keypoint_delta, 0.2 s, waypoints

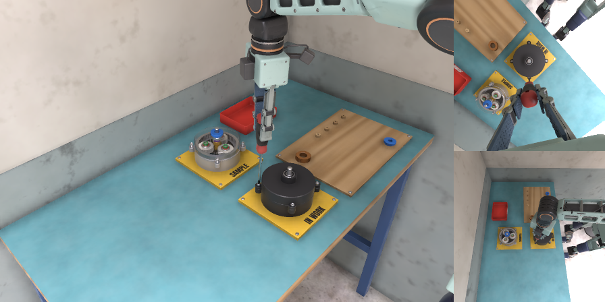R 75 491 741, 0 100 0, 27 0 -96, 31. Base. Camera 1583, -1 60 80, 100 1 0

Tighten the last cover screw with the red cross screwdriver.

R500502500507500471490500530 B500500500
